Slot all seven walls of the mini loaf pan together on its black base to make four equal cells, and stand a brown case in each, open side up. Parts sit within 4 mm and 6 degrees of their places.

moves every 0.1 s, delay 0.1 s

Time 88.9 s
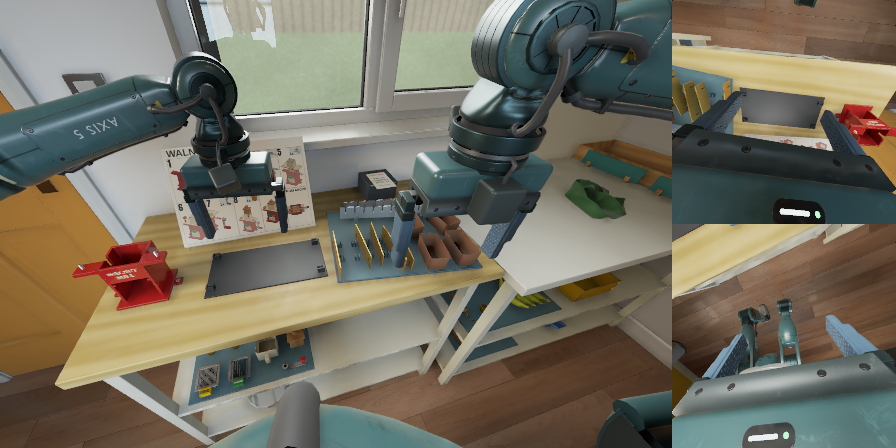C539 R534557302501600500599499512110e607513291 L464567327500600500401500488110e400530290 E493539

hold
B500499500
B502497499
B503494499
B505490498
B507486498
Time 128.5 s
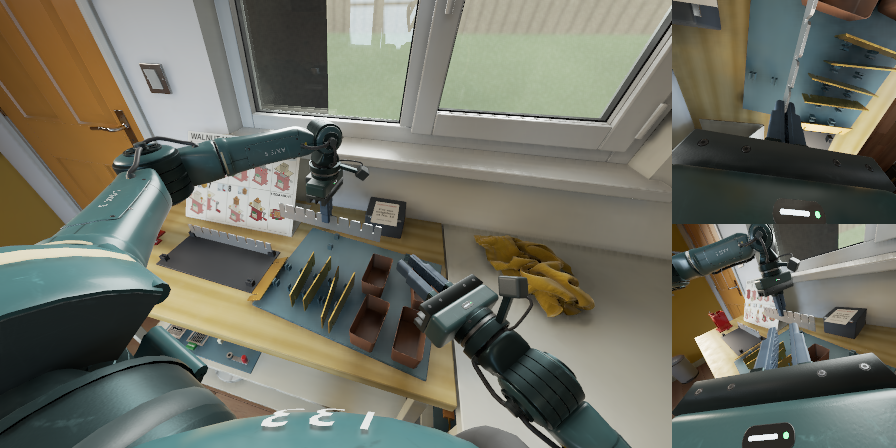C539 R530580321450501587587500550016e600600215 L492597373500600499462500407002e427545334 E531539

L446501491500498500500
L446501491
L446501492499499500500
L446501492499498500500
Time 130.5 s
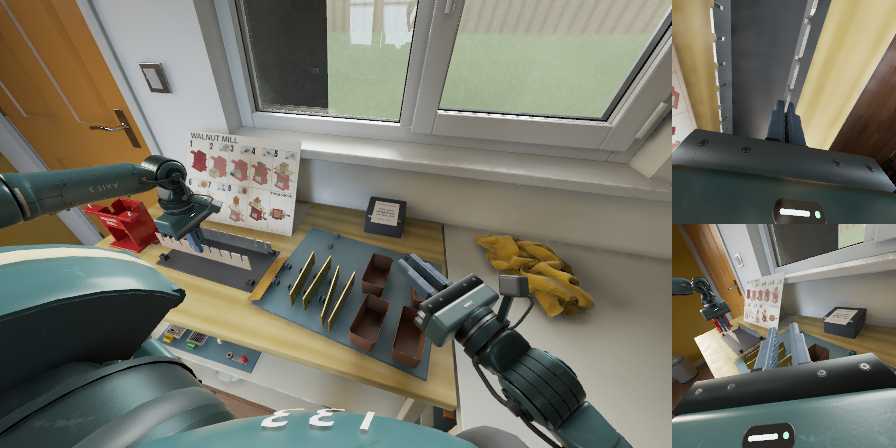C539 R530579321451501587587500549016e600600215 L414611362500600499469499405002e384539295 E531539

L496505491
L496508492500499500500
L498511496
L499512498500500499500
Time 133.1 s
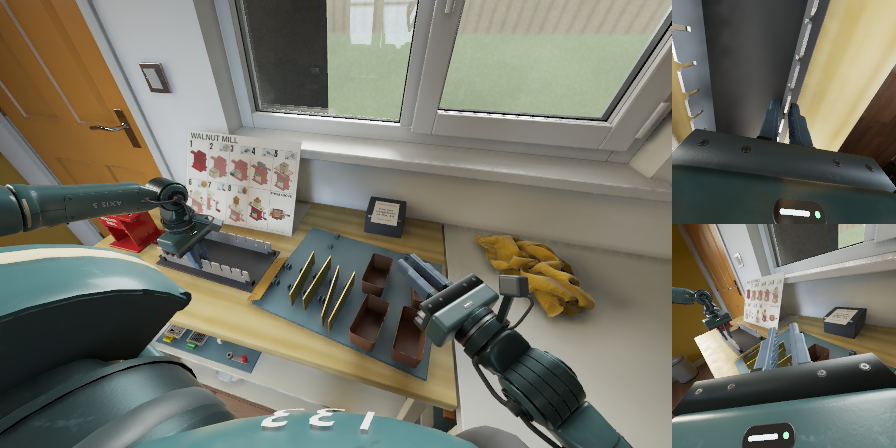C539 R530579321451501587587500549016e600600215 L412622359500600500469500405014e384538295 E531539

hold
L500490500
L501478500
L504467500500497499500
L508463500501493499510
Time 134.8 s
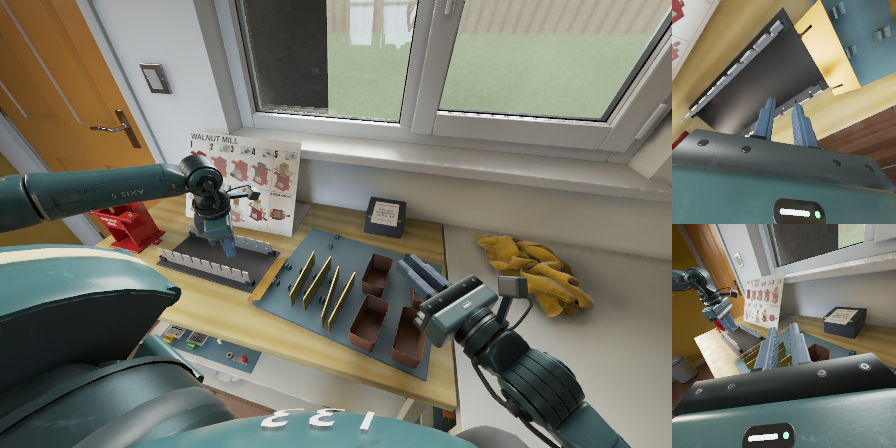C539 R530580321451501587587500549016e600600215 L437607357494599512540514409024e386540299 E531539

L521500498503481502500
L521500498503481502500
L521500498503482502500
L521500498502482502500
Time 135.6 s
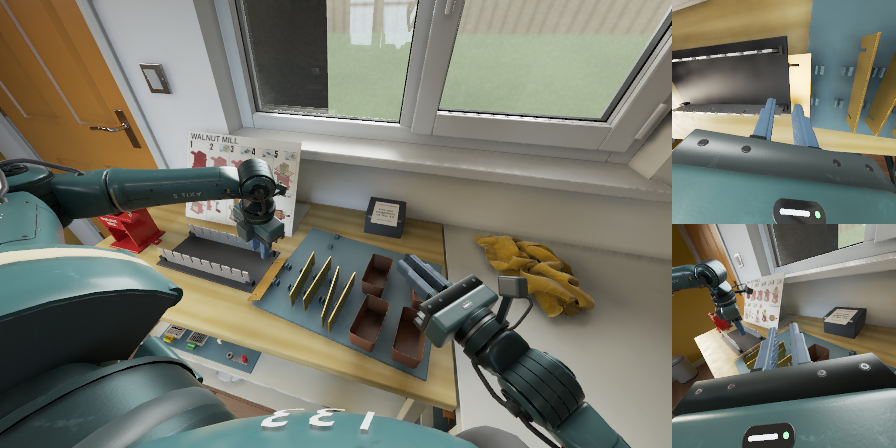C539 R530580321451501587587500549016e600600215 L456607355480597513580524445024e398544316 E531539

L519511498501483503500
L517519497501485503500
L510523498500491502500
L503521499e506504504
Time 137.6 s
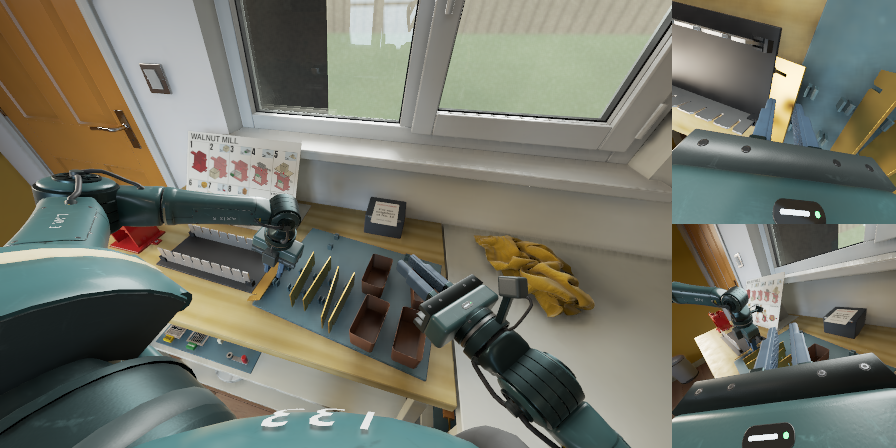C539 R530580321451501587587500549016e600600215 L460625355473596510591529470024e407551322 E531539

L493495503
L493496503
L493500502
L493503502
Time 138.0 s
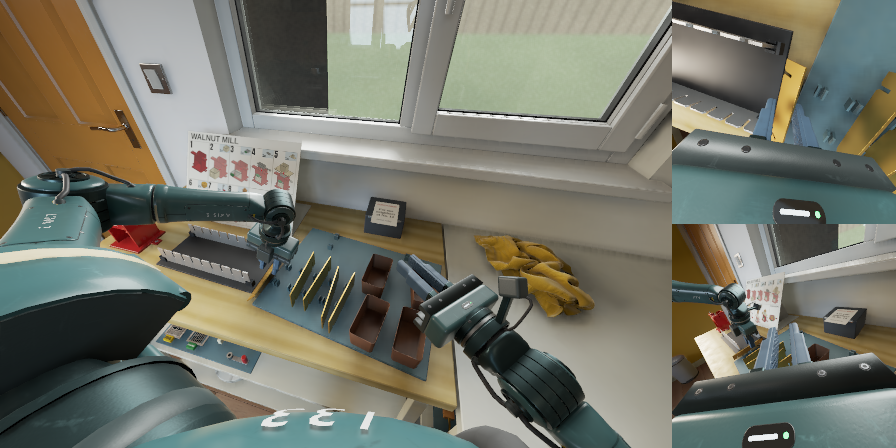C539 R530580321451501587587500549016e600600215 L457623356473596509591529470024e405549321 E531539

hold
hold
hold
hold
hold
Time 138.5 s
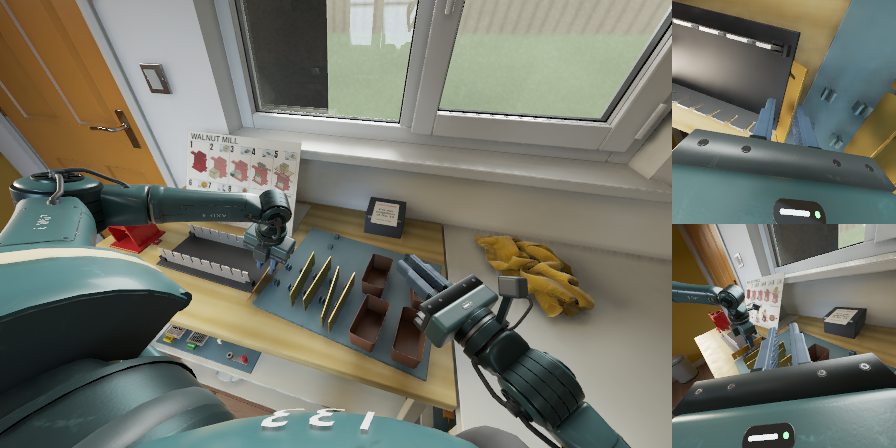C539 R530580321451501587587500549016e600600215 L455624356473596510591529470024e404549320 E531539

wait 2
L501500500500500500476
hold
L500500500
hold
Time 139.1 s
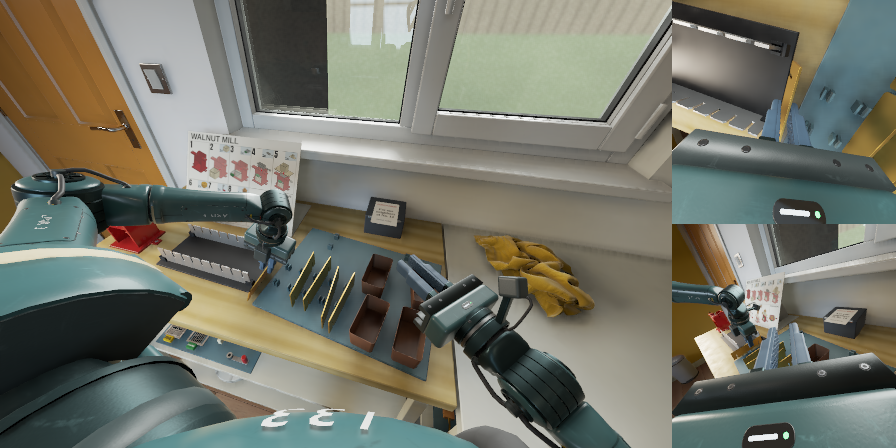C539 R530580321451501587587500549016e600600215 L455624356473596510591529470006e404549320 E531539

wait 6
L499500500
hold
hold
L499493500
L499485500500500499500
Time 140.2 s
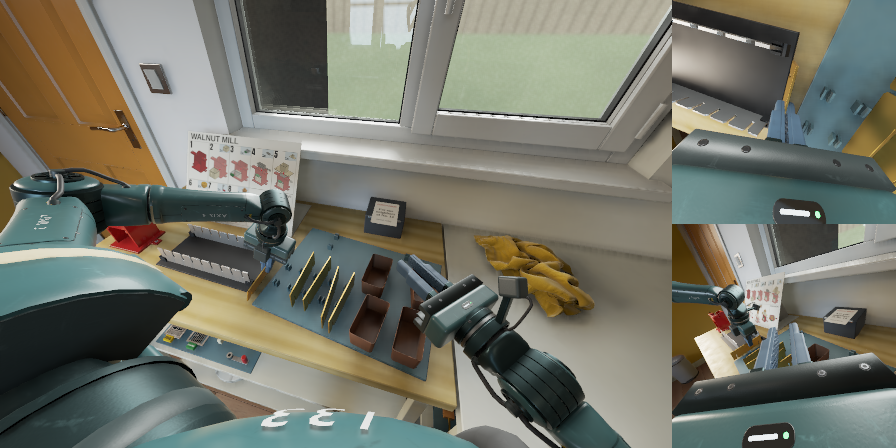C539 R530580321451501587587500549016e600600215 L455624356473596510591529471002e404549320 E531539

L501479500498500495500
L504478499496500489500
L504475499495500485500
L501473502495500484500
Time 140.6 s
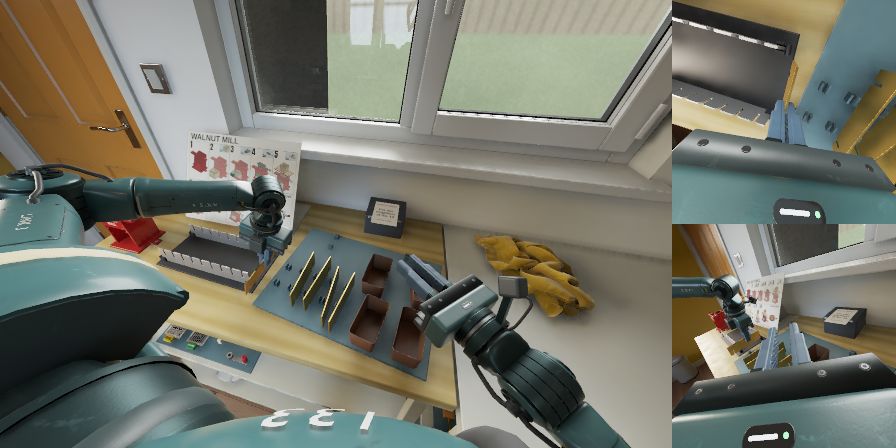C539 R530580321451501587587500549016e600600215 L456616356481598507593520470002e400546317 E531539

L491479513496500487500
L480489523497500492500
L478496524
L483499518
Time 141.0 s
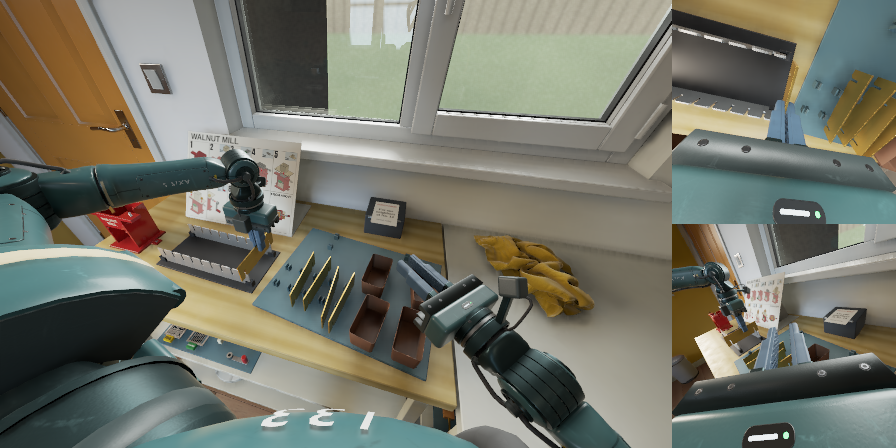C539 R530580321451501587587500549016e600600215 L452607361500600500595500469002e395543312 E531539

L491500509500500500500
hold
hold
hold
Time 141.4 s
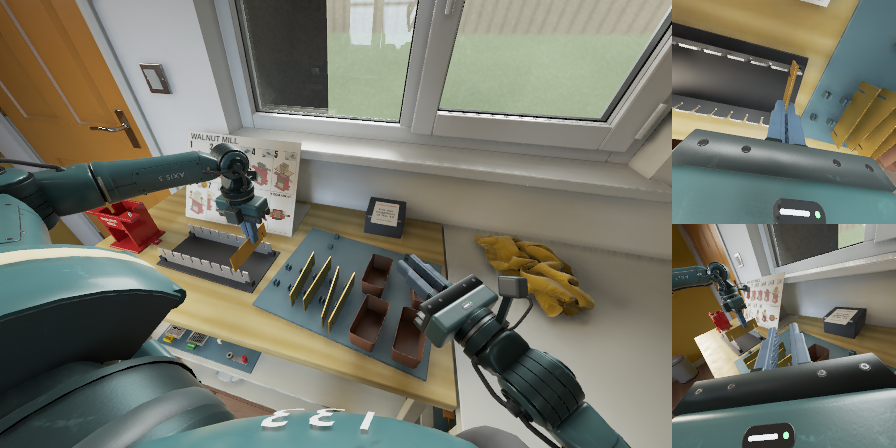C539 R530580321451501587587500549016e600600215 L447607366501600500595499469002e394543311 E531539

L500507500
L499514499501500500500
L499518499
L500519499
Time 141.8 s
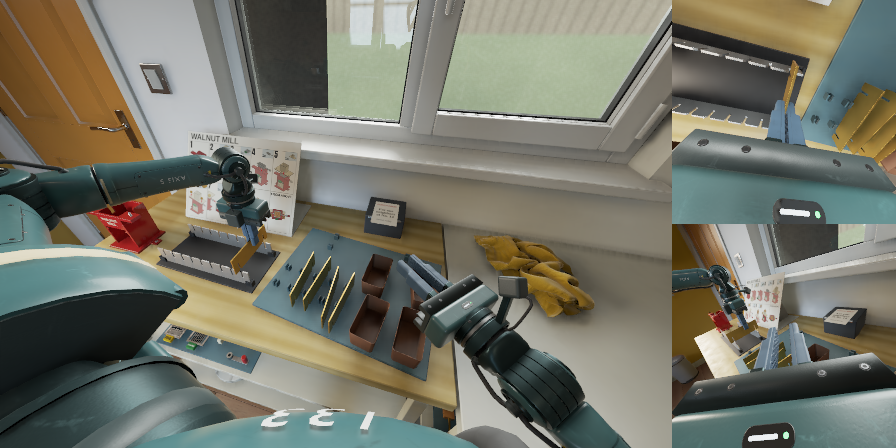C539 R530580321451501587587500549016e600600215 L447610366501600500595500469002e394544311 E531539

L500517500
L500514500
L500512500
L500512500
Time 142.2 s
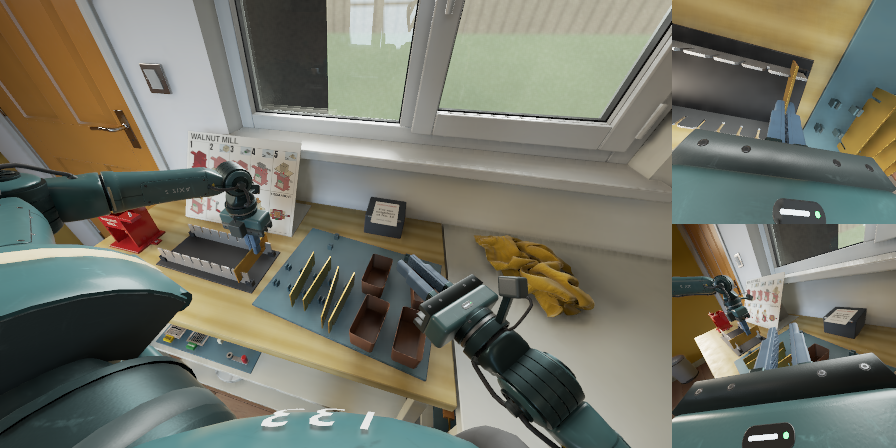C539 R530580321451501587587500549016e600600215 L447617365501600501595499469002e395545312 E531539

L500512500
L499510500
L499506500500501500500
hold
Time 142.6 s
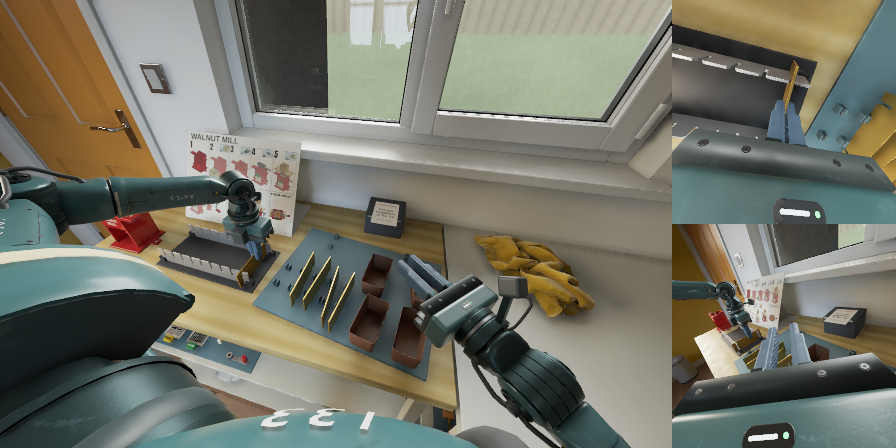C539 R530580321451501587587500549016e600600215 L447622365501600501595499469002e396546313 E531539

hold
L499502500500500500513
hold
hold
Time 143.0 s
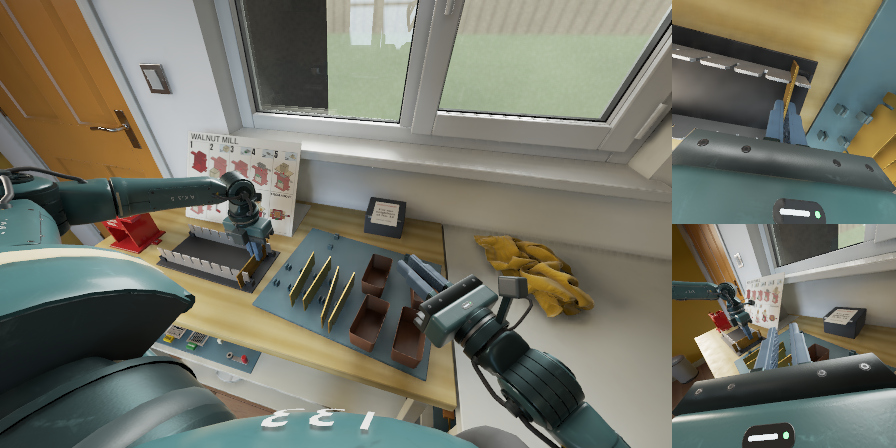C539 R530580321451501587587500549016e600600215 L447623365501600500595499469009e396546313 E531539

hold
hold
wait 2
L500490500
L501478500
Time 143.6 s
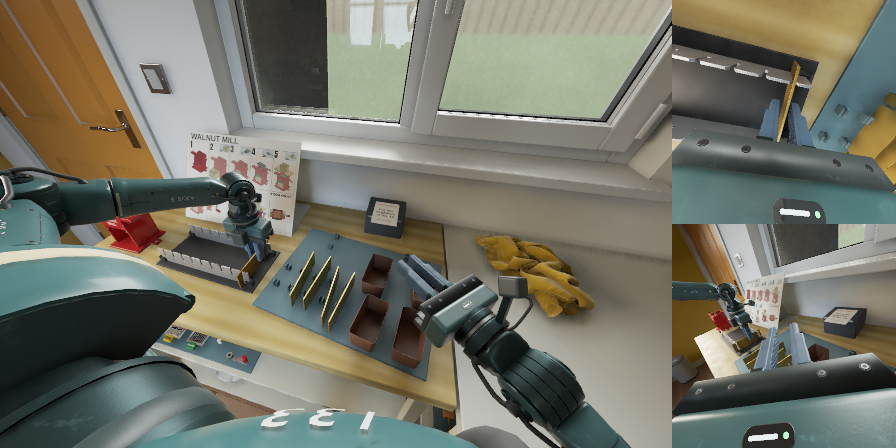C539 R530580321451501587587500549016e600600215 L447623365501600500595499469015e396546313 E531539

L505465499
L511460495
L526471487
L540488479
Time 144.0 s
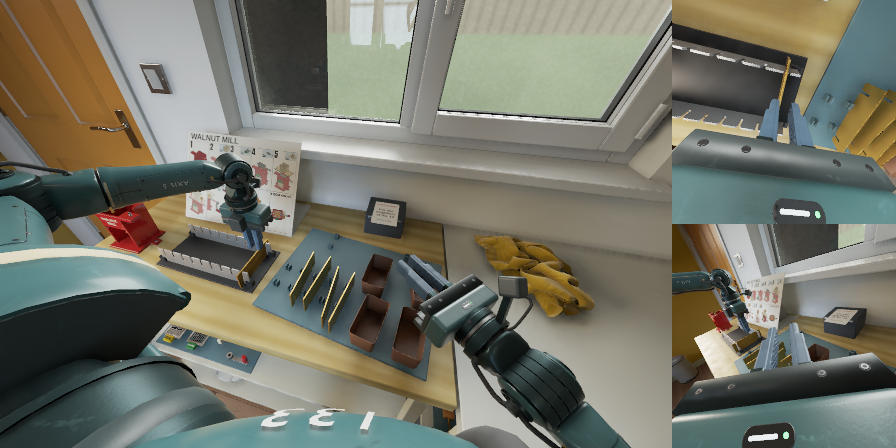C539 R530580321451501587587500549016e600600215 L449610364501600500595499469015e395544312 E531539

L548498476500499500500e515502517
L549500475
L547502476
L541506478
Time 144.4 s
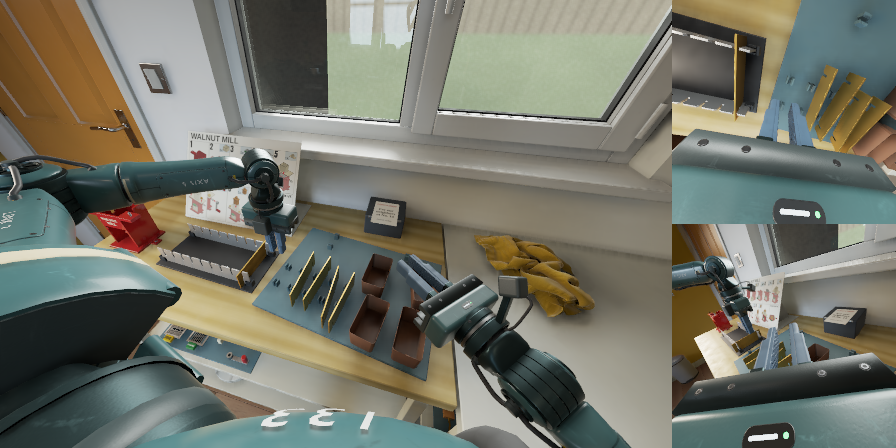C539 R530580321451501587587500549016e600600215 L468606355501600501595500470015e401545318 E531539

L527512486
L513516493
R500500500 L504512498
hold
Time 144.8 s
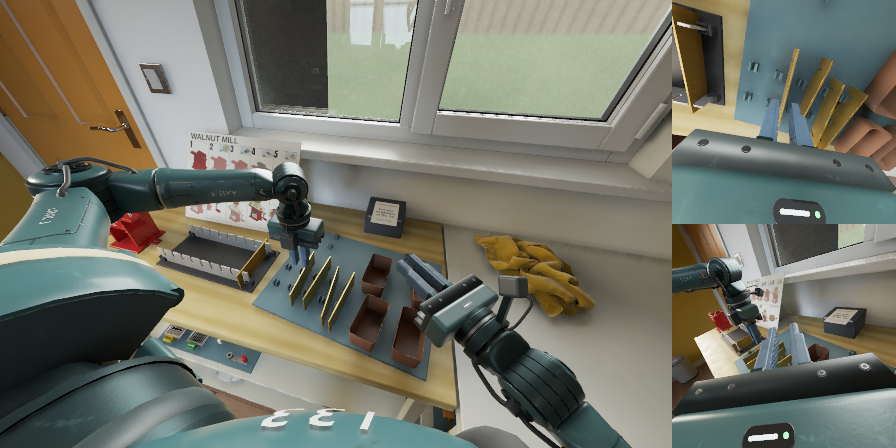C539 R530580321451501587587500549016e600600215 L480611348500600501595500470015e408548324 E531539

hold
hold
L499506500
L499513499
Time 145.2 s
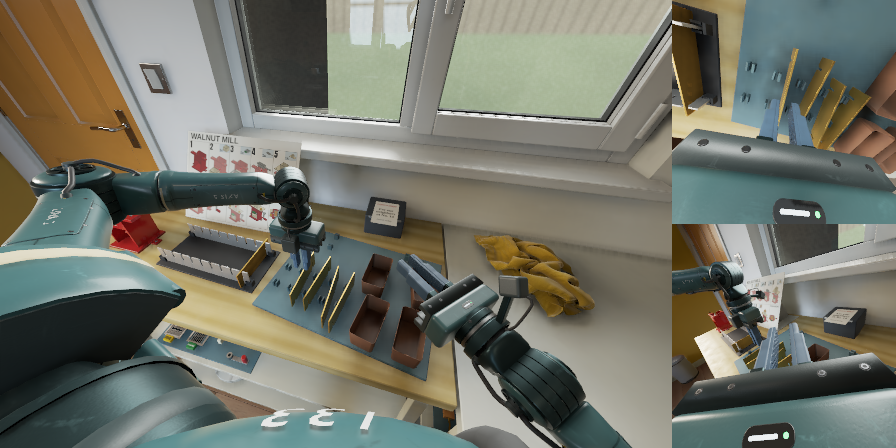C539 R530580321451501587587500549016e600600215 L481612348501600501595500470015e409548324 E531539

L499517499
L500517500
L500515500
L500513500
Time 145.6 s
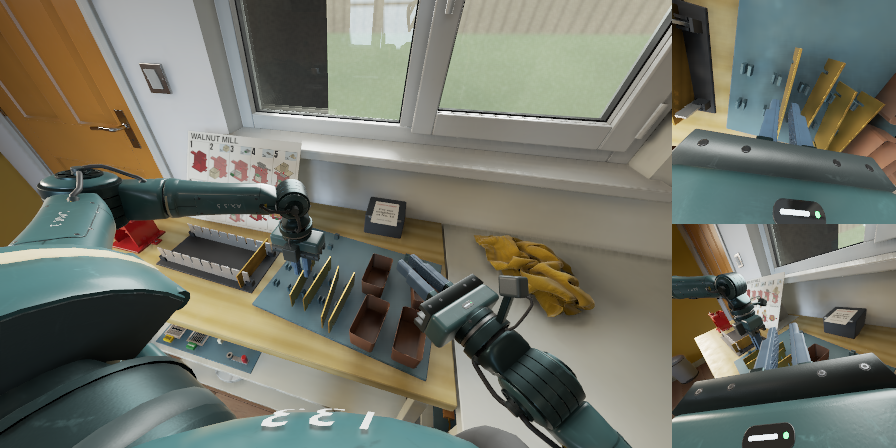C539 R530580321451501587587500549016e600600215 L481619348501600501595499470015e409550324 E531539

L500508500
hold
hold
L500500499499500500486
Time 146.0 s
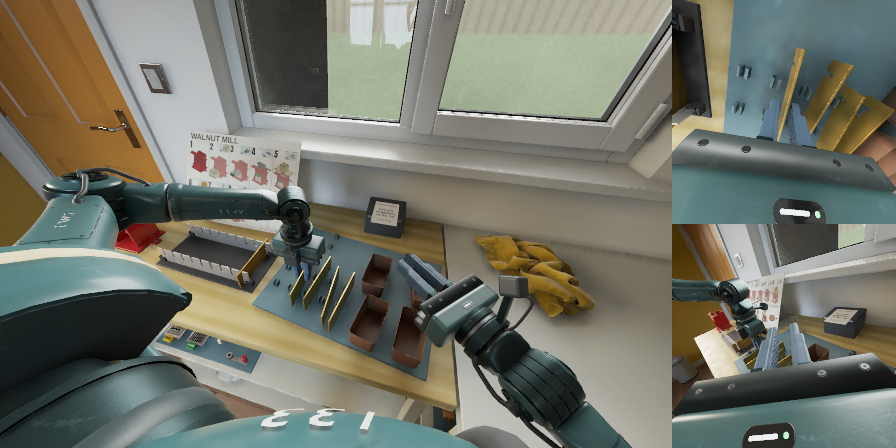C539 R530580321451501587587500549016e600600215 L480622348501600501595500470015e409551324 E531539

hold
L500500500
hold
hold
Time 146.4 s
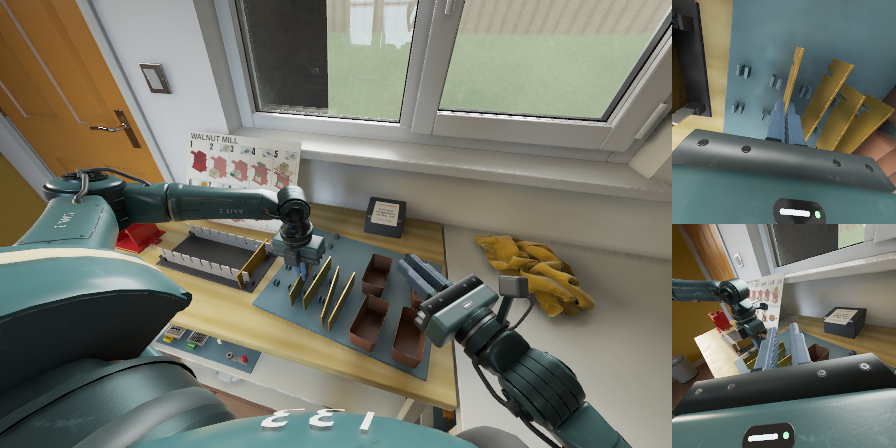C539 R530580321451501587587500549016e600600215 L480622348501600500595499470002e409551324 E531539

hold
R512498494 L500492500
R524495488 L500484500
R536493482 L501476500
R542491478501500500500 L500471501
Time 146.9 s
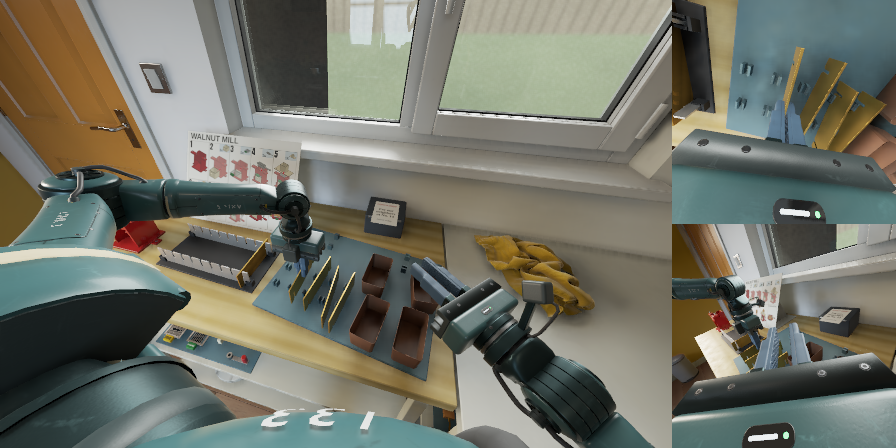C539 R537578317450501587587500550016e604597211 L480617348501600500595499470002e409550324 E531539

R545490476 L498463501
R545491476 L494457502e494486497
R545491477 L480465508e487485491
R545491477 L465479514
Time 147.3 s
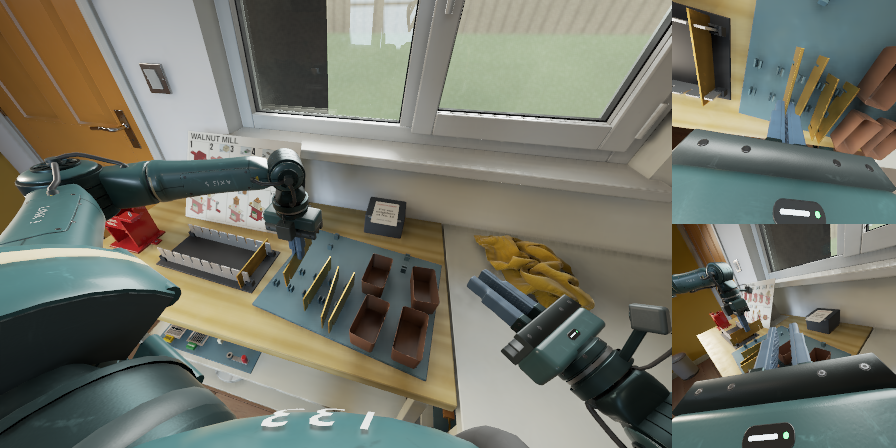C539 R556575307450501587587500550016e618580196 L478601349501600500595499470002e407546323 E531539

R545491477 L455492516
R546491477 L452499517
R546491477 L452502518
R545491477 L452502519
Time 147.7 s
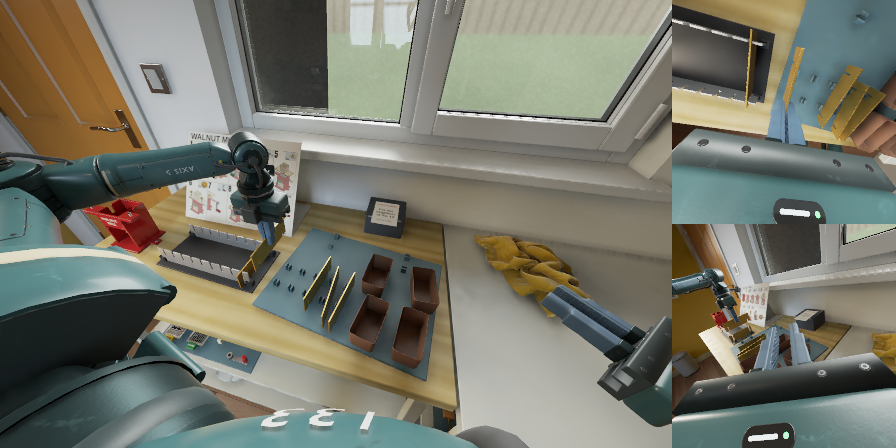C539 R578570295451501587587500549016e624552177 L457598357501600500595499470002e395542312 E531539

R544492476 L451502518
R543492477501500500500 L452504518501501501500
R538493481 L457509516
R529494486 L464515513
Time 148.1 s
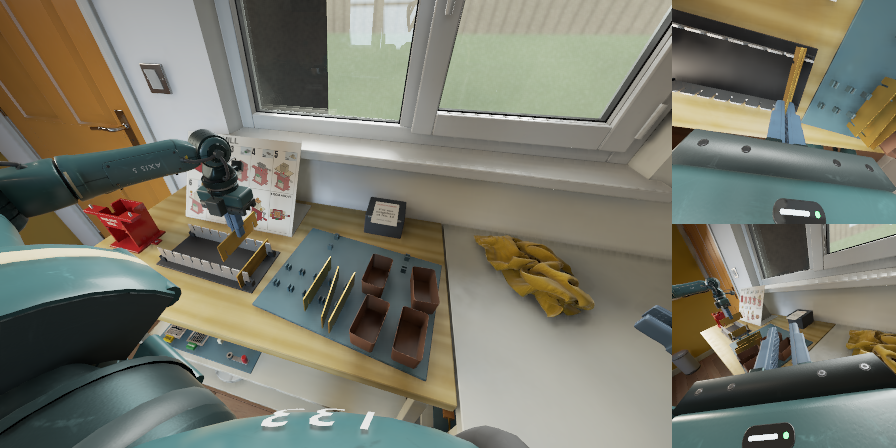C539 R595567286451501587587500549016e622544169 L439600364501600500595499469002e390541306 E531539

R516497492 L478519508
L492518503
L499511501
hold
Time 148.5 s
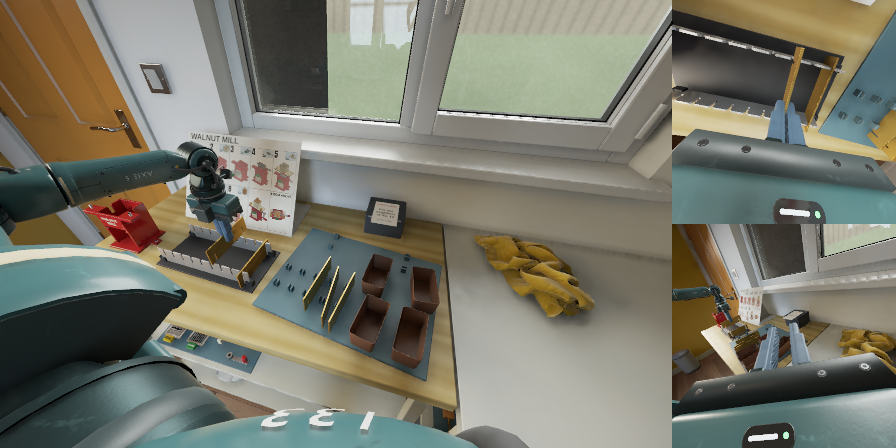C539 R601566283451501587587500549016e620542165 L431607367501600500595499469002e389541304 E531539

hold
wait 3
L501500500
hold
hold
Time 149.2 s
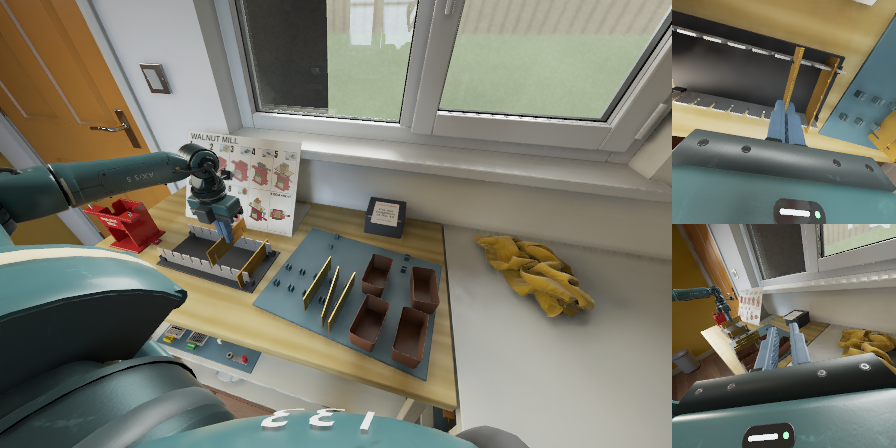C539 R600566283451501587587500549016e620542165 L431607367501600500595500469002e389541304 E531539

hold
L500506500
L501513499
L501518499
L500518500
